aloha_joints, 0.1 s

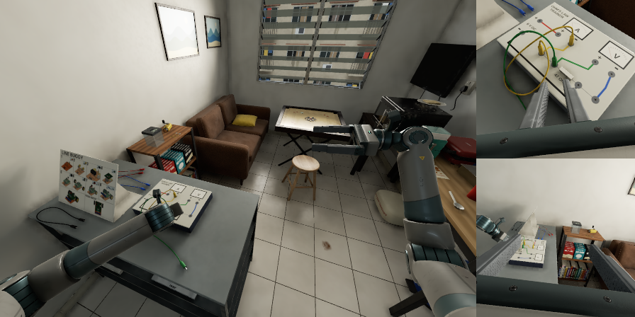R joints 34 41 11 97 -74 81 -42, 647 -343 473, 46 88 -16, 89 -46 2, 128. L joints 40 39 -62 114 13 -90 -92, 651 257 110, 62 22 -75, 44 -89 10, 28. Torso joints 846. Base. Camera 143 -10 767, 81 -8 -59, -10 -99 0
[0.703, 0.683, -1.083, 1.983, 0.220, -1.574, -1.606, 0.22, 0.590, 0.715, 0.186, 1.688, -1.297, 1.422, -0.732, 1.00, 0.846, 0.000, 0.000, 0.000]

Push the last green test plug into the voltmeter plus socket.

[0.707, 0.706, -0.997, 2.024, 0.457, -1.607, -1.601, 0.22, 0.590, 0.715, 0.186, 1.688, -1.298, 1.422, -0.732, 1.00, 0.846, 0.000, 0.000, 0.000]
